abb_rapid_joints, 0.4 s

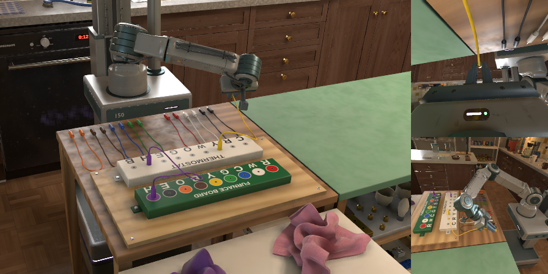R joints -159 -66 -102 88 -19 92 71, 435 243 74, -71 19 -68, -22 -97 -4, 11. Torso joints 412. Base. Camera 1795 -504 770, -79 38 -49, 41 91 5
MoveAbsJ [-158.9,-65.9,-101.8,88.0,-19.4,92.4,71.0], vmax, fine, tool0;
g_MoveTo 11.0;
Set_torso [412.4];
Set_base [0.0,0.0,0.0];

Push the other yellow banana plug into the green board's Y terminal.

MoveAbsJ [-155.7,-58.9,-98.8,85.1,-31.6,92.7,60.1], vmax, fine, tool0;
g_MoveTo 0.1;
